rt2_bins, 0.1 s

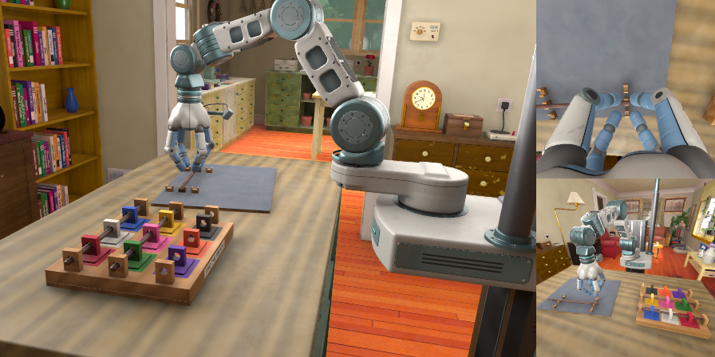R 646 -79 87, 0 0 -100, 64 77 0, 27, tips 0 -23 158, 23 0 158, 0 23 158, -23 0 158. Base. Camera 230 978 396, 19 -94 -29, -98 -21 4

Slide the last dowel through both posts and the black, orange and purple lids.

0 133 110 128 128 128 129 212 128 128 128 128 128 128 128 128 128 128 128 128 128 128 128
